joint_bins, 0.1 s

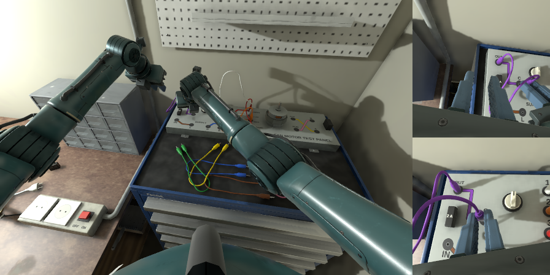R joints 64 -16 -36 39 6 -65 31, 705 52 1036, 65 9 -76, 13 -99 0, 10. L joints 70 22 -48 66 47 -74 15, 709 171 1118, 60 -16 -78, -26 -97 0, 22. Torso joints 494. Base. Head 0 43. Camera 112 0 1427, 73 0 -68, 0 -100 0

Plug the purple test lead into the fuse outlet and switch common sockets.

127 128 128 128 128 129 128 0 128 128 128 128 128 128 128 51 128 128 128 128 128 128
